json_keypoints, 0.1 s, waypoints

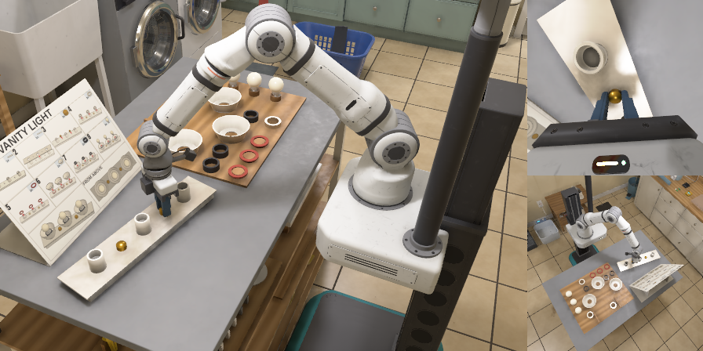R 564 247 46, 0 0 -100, -85 52 0, 23. Base. Camera -62 1081 1015, 29 -71 -64, -92 -40 2
{"arm": {"points": [564.6, 247.1, 165.9, 582.9, 235.7, 45.9, 546.1, 258.4, 45.9]}, "base": [0.0, 0.0, 0.000]}

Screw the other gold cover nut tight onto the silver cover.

{"arm": {"points": [565.0, 246.3, 166.6, 575.4, 234.0, 46.6, 554.4, 258.6, 46.6]}, "base": [0.1, 0.0, 0.000]}
